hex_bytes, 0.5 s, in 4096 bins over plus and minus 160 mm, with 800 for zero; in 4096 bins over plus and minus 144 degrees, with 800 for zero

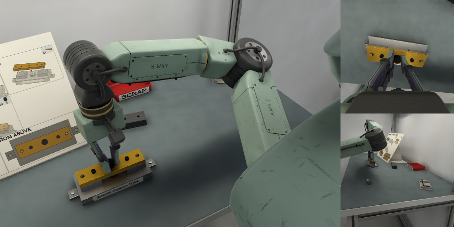R -150 516 464, 0 100 1, 81 -1 58, 16. Base. Camera 587, -2 64 77, 100 2 0

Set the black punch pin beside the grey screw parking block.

8007F676C800800800FF9800800800
